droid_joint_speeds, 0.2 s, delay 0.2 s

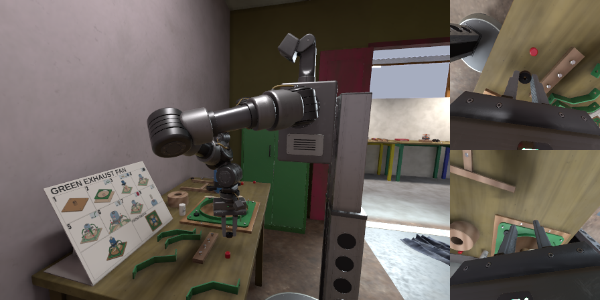R joints 100 28 -123 107 -58 5 41, 486 -210 141, -5 7 -100, -82 -57 0, 34. L joints 80 40 -123 140 -69 -35 121, 278 276 64, 0 0 -100, 91 42 0, 25. Torso joints 790. Base. Camera 50 949 459, 34 -93 -14, -94 -34 0

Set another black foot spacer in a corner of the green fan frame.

[0.00, 0.00, 0.00, -0.01, 0.00, 0.01, -0.01, 0.69, 0.16, -0.91, 0.06, -0.17, -0.01, 0.30, 0.97, 1.00, -0.002, 0.000, 0.000, 0.00]
